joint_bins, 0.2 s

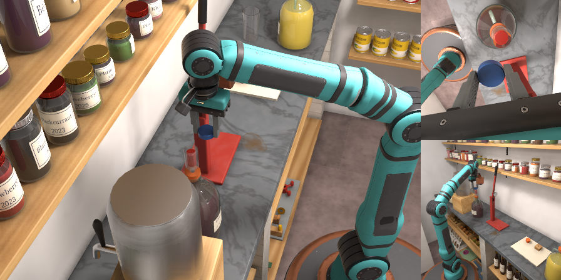R joints -34 -6 76 0 110 114, 456 270 361, 0 -1 -100, 98 19 0, 41. Base. Camera -77 1099 1284, 38 -61 -70, -86 -50 -4

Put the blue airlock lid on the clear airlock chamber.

124 133 124 128 126 123 72 128 128 128
